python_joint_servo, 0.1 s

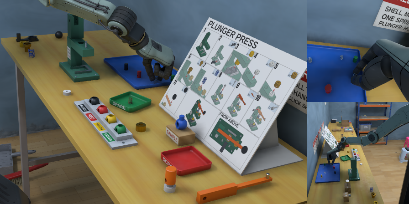R joints 68 39 37 38 -53 -34, 462 -583 30, 24 25 -94, 71 -71 0, 0, tips 20 43 149, 22 67 151, 8 53 83, -14 49 74. Torso joints 732. Camera -740 -1565 623, 71 58 -40, 65 -75 6
arm.servo_j([1.189, 0.687, 0.647, 0.658, -0.919, -0.585])
arm.gripper.move(0.000)
arm.move_thumb(0.020, 0.043, 0.149)
arm.move_index(0.022, 0.067, 0.151)
arm.move_middle(0.008, 0.053, 0.083)
arm.move_ring(-0.014, 0.049, 0.074)
torso.move(0.732)

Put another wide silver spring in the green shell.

arm.servo_j([1.209, 0.692, 0.640, 0.721, -0.941, -0.578])
arm.move_thumb(0.020, 0.047, 0.147)
arm.move_index(0.023, 0.062, 0.149)
arm.move_ring(-0.013, 0.049, 0.074)
